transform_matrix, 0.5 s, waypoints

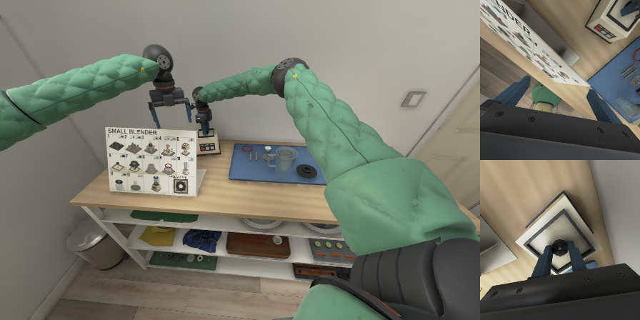R 1020 -224 135, 0 0 -100, 74 -67 0, 31. L 798 -56 320, 0 0 -100, 0 -100 0, 110. Base. Camera 146 -39 596, 71 -34 -62, -42 -91 0
right matrix: 0.674 0.738 -0.003 1.020 0.738 -0.674 -0.004 -0.224 -0.005 0.001 -1.000 0.135; gripper: 0.031
left matrix: 1.000 0.000 -0.001 0.798 0.000 -1.000 0.002 -0.056 -0.001 -0.002 -1.000 0.320; gripper: 0.110
base: 0.000 0.000 0.000

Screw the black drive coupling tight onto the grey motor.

right matrix: 0.684 0.730 -0.005 1.020 0.730 -0.684 -0.002 -0.223 -0.005 -0.002 -1.000 0.135; gripper: 0.046
left matrix: 1.000 0.000 -0.001 0.799 0.000 -1.000 0.002 -0.056 -0.001 -0.002 -1.000 0.320
